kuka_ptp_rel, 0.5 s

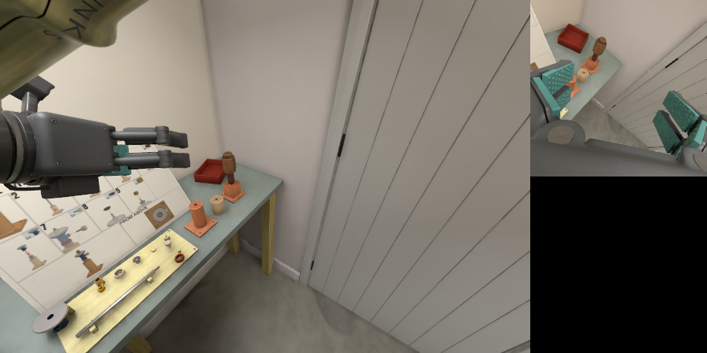R joints 154 -1 91 118 100 101 111, 400 207 390, 84 -24 -49, -13 -96 24, 111. Torso joints 489. Base. Camera 138 7 536, 83 6 -56, 8 -100 0

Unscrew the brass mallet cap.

PTP_REL {A1 -4.28, A2 2.70, A3 -2.71, A4 -3.43, A5 0.90, A6 -4.02, A7 7.75}
GRIP(65.6)
